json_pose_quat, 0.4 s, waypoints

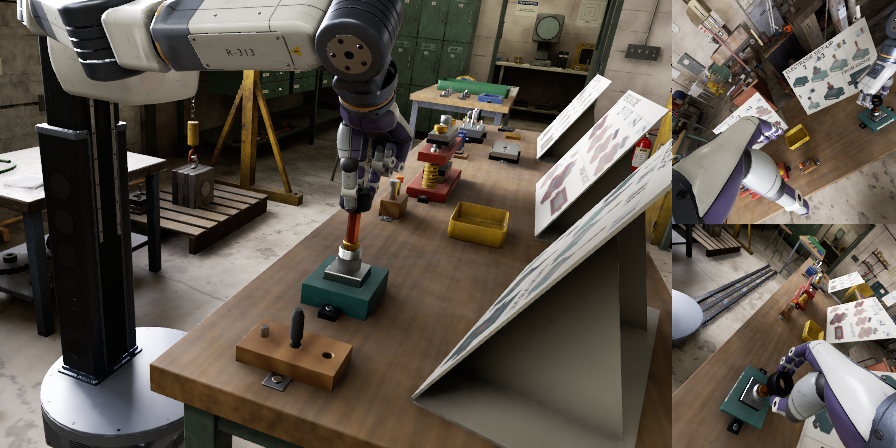R 659 -334 994, 0 0 -100, 0 100 0, 32, tips 15 23 124, 24 72 125, 6 70 125, -10 42 56, -22 42 51. L 517 -59 1269, 0 0 -100, -100 0 0, 96, tips 15 12 123, 21 -106 124, 4 -106 125, -13 -107 122, -28 -104 102. Camera 832 -930 1192, -29 89 -36, 93 35 10
{"right": {"position": [0.659, -0.334, 0.994], "rotation": [0.001, -0.001, 1.000, 0.001], "gripper": 0.032, "thumb": [0.015, 0.023, 0.124], "index": [0.024, 0.072, 0.125], "middle": [0.006, 0.070, 0.125], "ring": [-0.010, 0.042, 0.056], "little": [-0.022, 0.042, 0.051]}, "left": {"position": [0.517, -0.059, 1.269], "rotation": [0.000, 0.707, -0.707, 0.000], "gripper": 0.096, "thumb": [0.015, 0.012, 0.123], "index": [0.021, -0.106, 0.124], "middle": [0.004, -0.106, 0.125], "ring": [-0.013, -0.107, 0.122], "little": [-0.028, -0.104, 0.102]}}

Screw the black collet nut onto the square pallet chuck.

{"right": {"position": [0.658, -0.334, 0.985], "gripper": 0.018, "thumb": [0.017, 0.047, 0.118], "index": [0.023, 0.058, 0.122], "middle": [0.006, 0.060, 0.121], "ring": [-0.011, 0.043, 0.056], "little": [-0.022, 0.042, 0.050]}, "left": {"position": [0.517, -0.059, 1.268]}}
